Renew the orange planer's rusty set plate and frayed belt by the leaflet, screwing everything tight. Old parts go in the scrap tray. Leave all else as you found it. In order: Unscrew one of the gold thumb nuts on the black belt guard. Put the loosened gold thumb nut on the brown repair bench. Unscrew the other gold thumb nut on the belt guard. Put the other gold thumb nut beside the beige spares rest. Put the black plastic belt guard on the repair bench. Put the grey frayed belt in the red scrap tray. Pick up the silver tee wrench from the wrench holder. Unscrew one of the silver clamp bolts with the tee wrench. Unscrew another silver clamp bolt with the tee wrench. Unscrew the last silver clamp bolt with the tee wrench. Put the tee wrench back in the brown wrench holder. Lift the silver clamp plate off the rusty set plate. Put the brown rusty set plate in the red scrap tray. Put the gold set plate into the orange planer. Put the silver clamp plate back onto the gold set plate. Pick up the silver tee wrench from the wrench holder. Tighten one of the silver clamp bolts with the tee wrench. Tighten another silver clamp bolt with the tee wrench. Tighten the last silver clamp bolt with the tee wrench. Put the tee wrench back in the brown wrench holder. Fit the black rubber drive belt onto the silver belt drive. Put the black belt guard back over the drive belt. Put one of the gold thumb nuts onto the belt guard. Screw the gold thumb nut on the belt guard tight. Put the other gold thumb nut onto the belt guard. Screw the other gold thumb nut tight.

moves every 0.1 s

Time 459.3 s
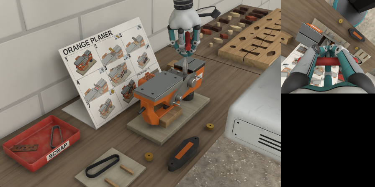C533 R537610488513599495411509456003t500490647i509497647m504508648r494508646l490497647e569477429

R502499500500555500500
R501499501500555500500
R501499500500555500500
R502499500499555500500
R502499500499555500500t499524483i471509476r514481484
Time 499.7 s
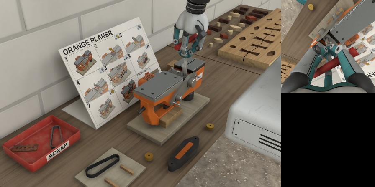C533 R537612488492599509435488575004t500492646i509496647m508508647r495509647l492499648e575473423

R500499499500524500500
R501499499500524500500
R501499499500524500500t501518488m477478477l534507473
R500499499499524500500
R500499499499524500500
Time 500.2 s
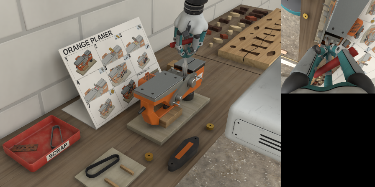C533 R537612488496599512472487595005t500492646i509497647m508509647r495510647l492499648e574473423

R501499499500523500500t501518488i474515477r515473476
R501499499500515500500
Rt501517488m476478477l534506472
Rt501517489
Rt501517489i474515477
Rt501517489
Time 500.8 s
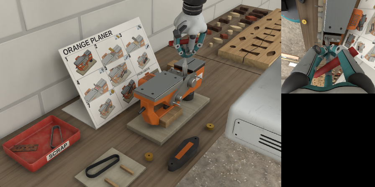C533 R537612488498599513492487599005t500493646i509497647m508509647r495510647l492499648e574473422

R501499500499505499500t502517489m475479477
R501499500499508499500t502517489i474516477
R500499499499509500500t502517489
R501499499499508500500t502517489r514472476
R501499500t502517489l535505472
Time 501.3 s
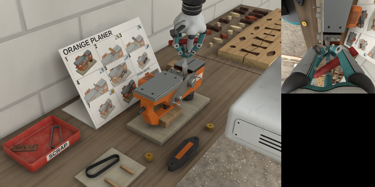C533 R537612488499599514501486599005t500493646i509497647m508509648r495510647l492499648e573473423

Rt502516489
Rt502516489
Rt502516489i475517477m474479476l535505471
R501499500498503500500t502516489r514471475
R501499500498505500500t502516489
R501499499499507499500t502516489
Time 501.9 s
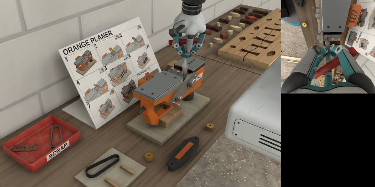C533 R537612488500599513505487599005t500493646i509497647m508509648r495510647l492499648e573473423

R501499499499509499500t502516490r514472476
R501499499499509500500t502516490
R501499500t502516490i475517477l536504471
Rt502516490r514471475l535506471
Rt502516489
Rt500520486i477517480r514472476
R501499500498503500500l536505471
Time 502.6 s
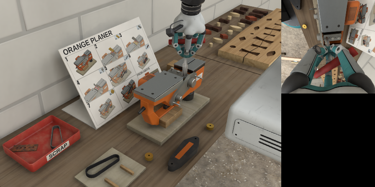C533 R537612488501599514512486598005t500493646i509498647m508509648r495510647l492499648e573473423

R501499500498506500500
R501499500499510499500l536504470
R501499500499511499500i477516480
R501499500498511500500
R501499500498508500500
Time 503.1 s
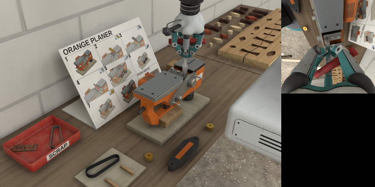C533 R537612488502599513524487596005t500493646i510498647m508510648r495511647l492499648e573473423

hold
Rr513471476
Ri478517480
R501499500498503500500
R501499500498506500500
R501499500498510500500
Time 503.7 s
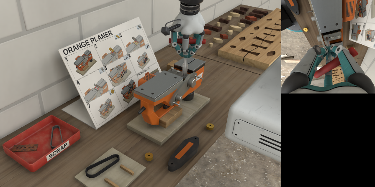C533 R537612488503599513528487595005t500493646i510498647m508510648r495511647l492499648e572474423

R501499500498512500500l537503470
R501499500498511500500m474479476
R501499500498508500500
hold
Ri479517481
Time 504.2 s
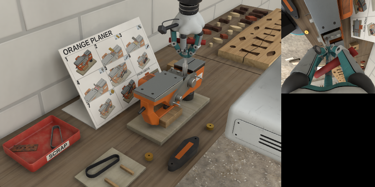C533 R537612488504599513538487591005t500493646i510498647m508510648r495511647l492499648e572474423

hold
R501499500498502500500l537503469
R501499500498497500500
R502499500498492500500
R502499500499490500500l537504469
R502499499499490500500r514471475
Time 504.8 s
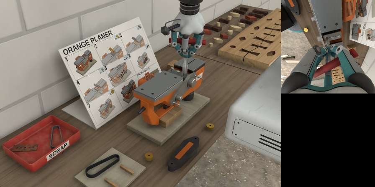C533 R537612488503599513526487596005t500493646i510500646m506510648r493510647l492498648e572474423

R501499499499494500500i479515482m475479477r515471475
R501499500
Rl537506469
Rt500519487i477507483m481475477r518474475l535509470
Rt500519486i476500483m495472480r522482478l530512475
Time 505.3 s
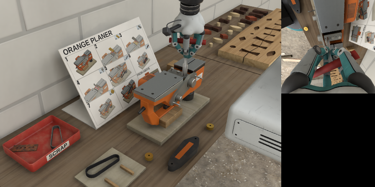C533 R537612488503599512522488597005t500493646i509510644m493512644r490503645l493495648e572474423

R501496500i476498484r523482478l531513475
R501494500r521482479
R501492500
R501489500
R501487500i476501483
R500486500i472499479
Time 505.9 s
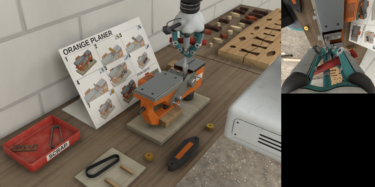C533 R537610488503599512522488597006t500493646i509506645m495513645r489503645l492495649e573473422

R500488500
hold
hold
R501491499
hold
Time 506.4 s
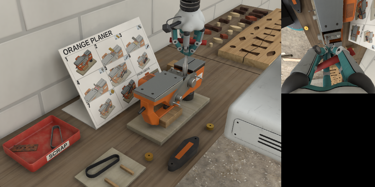C533 R537609488503599512522488597006t500493646i508501646m495513645r488504646l491495649e574473422

R501495499i473505478
R501497500
R501499499
R501501499
hold
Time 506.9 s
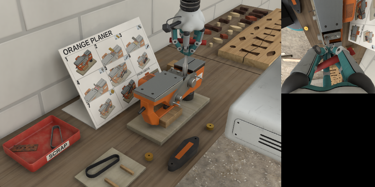C533 R537609488503599512522488597006t500493646i508501646m495513645r488504646l491495649e573473422

hold
Rt500515490i479504485m491479484r516484485l526511481
Rt500505497i492501496m498492496r507495496l510504495
R502501500t500499500i500499500m501500500r501500500l500500499
Ri501500500m501500500r500500499l500500499
Rt500500499r501500499l500500498
Rt500500499i501500499m500499499r501500499l500500499
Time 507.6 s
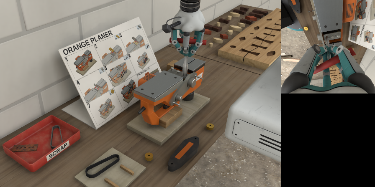C533 R537610488503599512522488597012t500490647i510500646m496516646r486506647l488494650e573473422

Rt500498499i502499499m501501499r500501499l499500499
Rt500496499i506497499m505502499r500505499l496499498
Rt500496500i506495500m505502500l496500498
R501499499t500496501i505495501m509498501r501504500l498501498
Ri502497501m508496501r504503501
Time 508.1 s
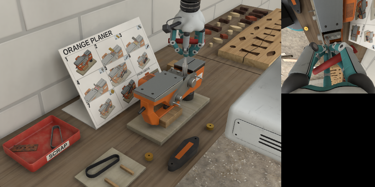C533 R537610488503599512523488597017t500486646i515497645m501517646r486510646l485493647e573473422

R501500499i500499501m507496501l500501500
R501502500i499500501l500501500
R501503500
R501502500r501500500
R501501499
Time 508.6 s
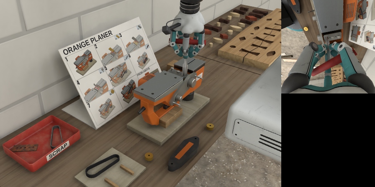C533 R537611488503599512523488597016t500484647i516495647m509513647r490513647l484495647e573474423

R502501499
hold
hold
hold
Rt500504500i496501500m498497500r502497500l504501500
Rt500505500i495502500m497495500r503496500l505502500
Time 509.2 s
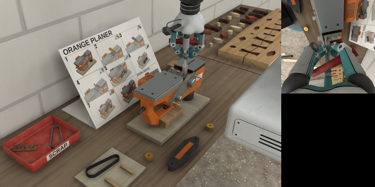C533 R537612488503599512523488597013t500486647i514495647m508512647r491512647l486495647e572474423

Rt500505500i494502500r503496500l505502500
Rt500505500i494502500m497495500r504495500l506502500
Rt500506500i493502499m499499499r501499499l506502499
Rt500501499i492503501l507502501
Rt500508495i487504492m491488492r509488492l512504492
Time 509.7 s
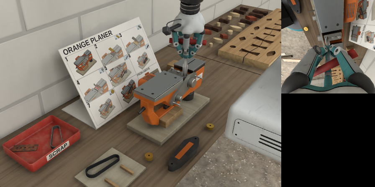C533 R537611488503599512523488597009t500490647i510497651m507511648r492511648l490497650e573474423

Rt500515489i476507481m484477482r516478483l523507482
R501499500t500520486i469510470m480471475r520472475l530510472
Ri470511472m481474475r519474476l529511474
Ri470510474m481475476
Rr519475477l528511476
Rr519475476
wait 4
R501497499r519475477l528512476
hold
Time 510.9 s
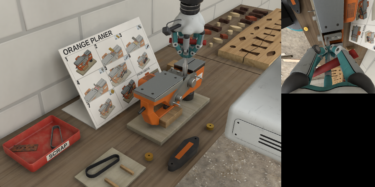C533 R537612488503599512523488597004t500492646i509497648m506509647r493509647l491497647e573474423

hold
hold
R501498500500509500500
R500498500500519500500
R500498500500524500500
R501498499500523500500m480475476
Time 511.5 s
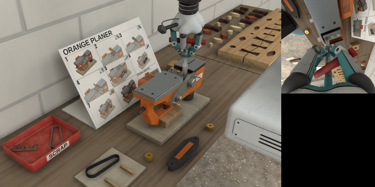C533 R537612488505599512543487590005t500493645i509497648m508509648r495511648l491499647e572474424

R501498499499515501500r518473476l528508478
R501498499498507501500t500518487i470511474m478475475l526508479
Rr517472476
Rl526507479
Ri470512474m477475475l527506479
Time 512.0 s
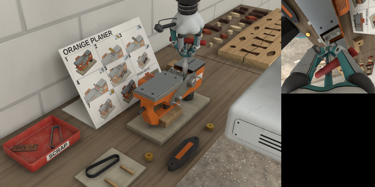C533 R537612488507599512552486584005t500493645i509497647m508509648r495511648l491500646e571474424

R501498499498507501500l527505479
R501498499498511501500r516471475
R501498500497512501500i471512474
R501498500497511501500l527504479
R501498499498509501500
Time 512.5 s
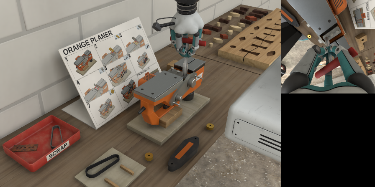C533 R537612488508599511562486577005t500493645i509497647m508510648r495511648l491500646e571474424

Ri471513475m476475475
Rl527503480
hold
hold
R501498500497506501500i471514474m475475474
R501498500497509501500l527502480
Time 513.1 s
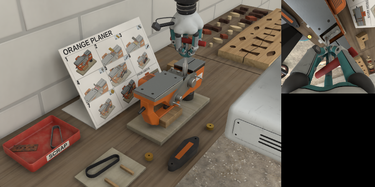C533 R537612488509599511565486575005t500493645i509498647m508510648r495511648l491500646e571474424

R501498500498510501500
R501498499498510502500r516470475
Ri472514475m475476474
Rl527501481
R501498500497504501500i472515475
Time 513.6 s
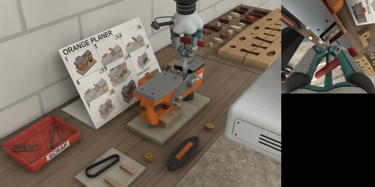C533 R537612488509599511570486570005t500493645i509498647m508510648r495511648l491500646e570475424

hold
Rm475475474
R501498499498502502500
R502498499498492501500l527500481
R502498499498481501500i472515475
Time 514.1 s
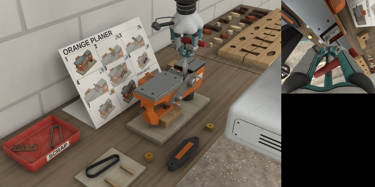C533 R537611488509599511562486577005t500493645i509499647m507510648r494510648l491499647e571475424

R502498499498476501500m475476474
R502498499498476501500l527504480
R501498499499485500500i473512477l526507480
R501498500500495500500t500519487m479475475l527509480
Ri474511478m481474475r522474474l527509479
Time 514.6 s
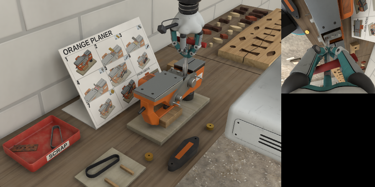C533 R537611488505599512539487591005t500493645i508501646m503511647r490508648l490496648e572474424

Ri475509479
hold
R501497499i475508479r523475474l528510478
R501496499t499519486m482474475l526512479
R501495500
R501494500t499519486i474507480m482474476l526513479
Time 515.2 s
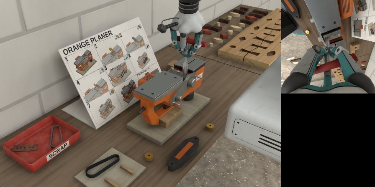C533 R537611488505599511539488591005t500493645i508501646m503511647r490508648l490496647e572474423

hold
Rt499519486i474506480m483473476r524475474l526514479
R501499499
Rt499519486i474505480r525476473l526515479
Rt499519486m484472475
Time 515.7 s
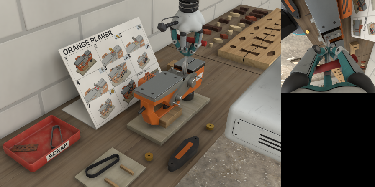C533 R537610488505599512539487591005t500493645i508500646m503511647r491508648l491496647e572473423

Rt499519486l525515479
Rt498519486i474504480l525516479
R501500499t498520486m484472475r525476473
Rt498520486
Rt498520486i474503480l524516479
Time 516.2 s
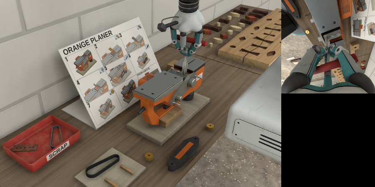C533 R537610488505599512539487591005t500493645i508500646m504511647r491509648l491496647e572473423

Rt498520486m485471475r525476473l524517479
Rt498520485i473503480
R502495500t498520485r525476473
R502487500t498520485i473503480r525476473l524517479
R501482500499492500500t498520485
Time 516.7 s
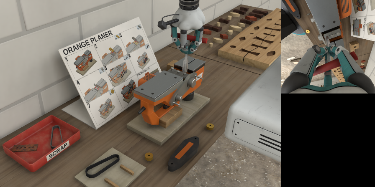C533 R537608488505599511539487591004t500493645i508499646m505510647r492509648l491497647e573473421

R499480501497478499500t498520485i473502480
R498484503496465497500t498520485l523517480
R497491505495457497500t498520485i472502480
R496497505495454497500t498520485
R496499504495452498500t498520485
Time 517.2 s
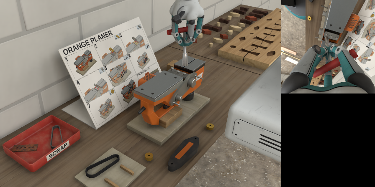C533 R535602490503600507477494597004t500493645i509499647m506510648r494510648l491498647e574472421

R497498504495452498500t498520485i472502480
R497498504496452499500t498521485
R497498504496452499500t498521485
R497498504496452500500t498521484r523474472
R497498504496452501500t498521484i472501480
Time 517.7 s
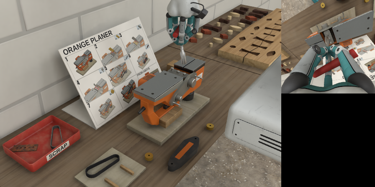C533 R532602492502600500407502535004t500493645i509499647m506510648r494510648l491498647e573474424

R497499504496451501500t498521485
R497498505496450502500t498521485
R497498504496450503500t498521485
R497498504496450503500t498521485l523515481
R496499504496450503500t498521485
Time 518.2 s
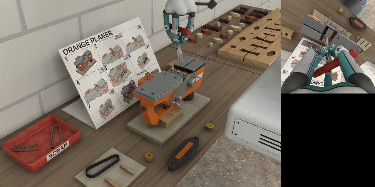C533 R530602494501600494415497447004t500493645i509499647m506510648r494510648l491498647e571476429

R496498505497450505500t498521484i472501481
R497498504497450506500t498521484
R497498504497450506500t498521484l522515481
R496498504497450506500t498521484
R497499504497454506500t498521484
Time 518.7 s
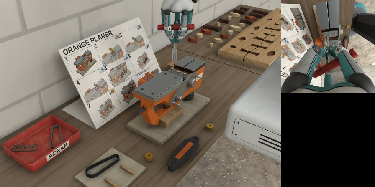C533 R528601496500599487491487401004t500493645i509499647m506510648r494510648l491498647e569479433

R498498503498462506500t498521484
R499498502499474505500t498521484i472500481
R500498500499488503500t498521484
R501499499t498522484r522473472
R501499500500500500500t498522484l522515482
Rt498522484
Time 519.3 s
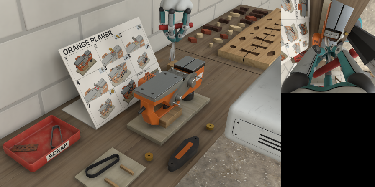C533 R527601497498599485523485404004t500493645i509498647m506510648r494510648l491498647e569480435

R501502500500504499500t498522484
R501507500499510498500t498522483
R501512500497515497500t498522483
R501515501497518496500t498522483
R501514501498515497500t498522483
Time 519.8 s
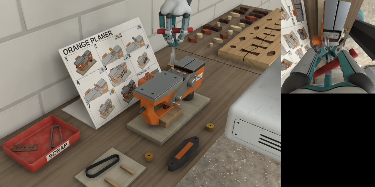C533 R527606498500598482503482402004t500493645i509498647m506510648r494510648l491498647e567483438

R501510500499508499500t498522483
R501506499t498522483
R501504499t498522483i472499481
R501503499t498522483
Rt498522483l522514482
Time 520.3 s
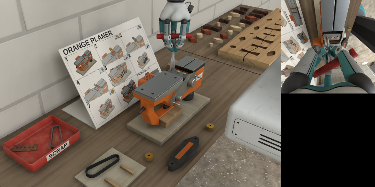C533 R527610498499598481496481402004t500493645i509498647m506510648r494510648l491498647e566485441

Rt498522483
Rt498522483i473499482
Rt498522483
R502499499500510500500t498522483
R503499499500528500500t498522483
R504499499500544500500t498522483
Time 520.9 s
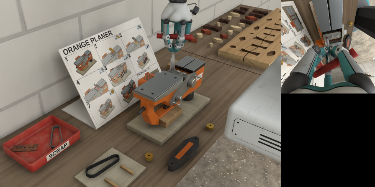C533 R527611498494598482469481407004t500493645i509498647m507509648r494510648l491498647e567484440

R504499498500554500500t498523483
R503499497500557500500t498523483
R503499497500556500500t498523482m481472474
R502499497500554500500t498523482
R502499497500552500500t498523482
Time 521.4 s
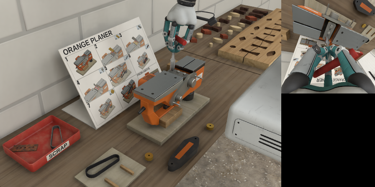C533 R528611497481598495405481477004t500493645i509498647m506510648r494510648l491498647e572479435

R501499496500549500500t498523482
R501499497500545500500t498523482
R500499497500542500500t498523482l521514483
R500499497500540500500t498523482r522472471
R500499497500537500500t498523482
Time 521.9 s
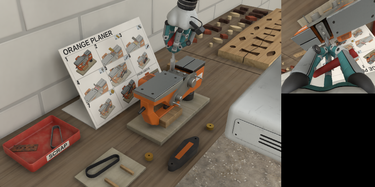C533 R528611496484598510417481552004t500493645i509498647m506510648r494510648l491498647e573476428

R500499498500535500500t498523482
R499499498500535500500t498523482i474498483
R499499499500535500500t498523482
R499499499500535500500t498523482l521513483
R499499499500536500500t498523482
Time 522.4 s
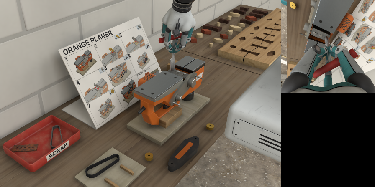C533 R527611496492598518459481589004t500493645i509498647m506510648r494510648l491498647e571475426

R499499499500536500500t498523481
R499499499500537500500t498523481
R499499499500538500500t498523481
R499499500500539500500t498523482
R499499501500543500500t498523482
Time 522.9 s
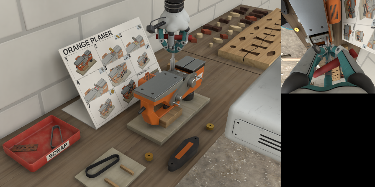C533 R526611496505598519525481595004t500493645i509498647m506509648r494510648l491498647e567477427

R499499501500546500500t498523482
R499499501500550501500t498524481r521472471
R499499502500553501500t498524481
R500499503500556500500t498524481m480474474
R500499503500557500500t498524481
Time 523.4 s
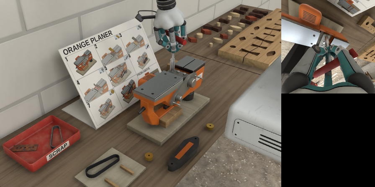C533 R526611496518598507591481536004t500493645i509498647m507509648r494510647l491498647e562481432

R501499503500558500500t498524481
R502499503501558500500t498524481
R502499503501555500500t498524482i474498484m481473475
R502499502500550500500t498524481m480474475
R502499501500534500500t498524481
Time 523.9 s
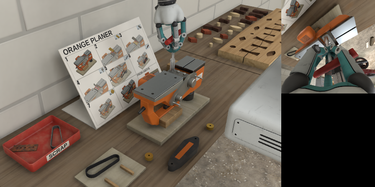C533 R526611497515598487574480436004t500493645i509498647m507509648r494509647l491498647e561485439

R501499500500514500500t498524481
Rt498524481
Rt499524481
Rt499522484i477502485m482476478r520474475l520511486
Rt499510493i489500494m491488491r510487490l509505494
R501498500t500499500i500499500m500499500r500499500l500501500
Ri500499500m500501500r500501500l499500500
